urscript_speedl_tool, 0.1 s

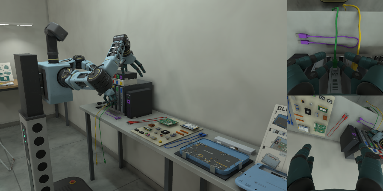R -64 187 1363, 27 85 45, -86 0 52, 112, tips 19 -66 131, 19 66 131, -19 66 131, -19 -66 131. L -251 478 1668, 15 98 12, -62 0 78, 37, tips 19 26 111, 19 -26 111, -19 -12 130, -19 12 130. Base. Camera 1324, 0 24 97, 100 1 0

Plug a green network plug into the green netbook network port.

speedl(in_tool([0.000, 0.000, 0.000, 0.00, 0.00, 0.00]), a=5) # right
rq_move(0) # right
set_thumb([0.000, 0.000, 0.000]) # right
set_index([0.000, 0.000, 0.000]) # right
set_middle([0.000, 0.000, 0.000]) # right
set_ring([0.000, 0.000, 0.000]) # right
speedl(in_tool([-0.031, -0.002, 0.010, 0.00, 0.00, 0.00]), a=5) # left
rq_move(172) # left
set_thumb([0.000, 0.000, 0.000]) # left
set_index([0.000, 0.000, 0.000]) # left
set_middle([0.000, 0.000, 0.000]) # left
set_ring([0.000, 0.000, 0.000]) # left
set_base([0.000, 0.000, 0.00])
